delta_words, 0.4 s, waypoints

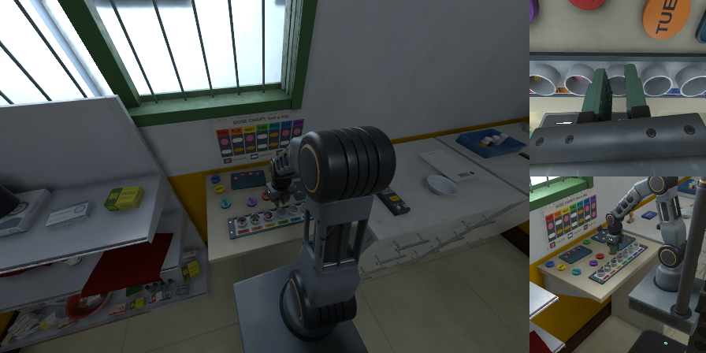R 58 586 423, 0 100 0, 90 0 43, 18. Base. Camera 649, 0 72 69, 100 0 0

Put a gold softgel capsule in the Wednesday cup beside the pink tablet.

R right 123 down 1 away 91 ccw 25 B500500500
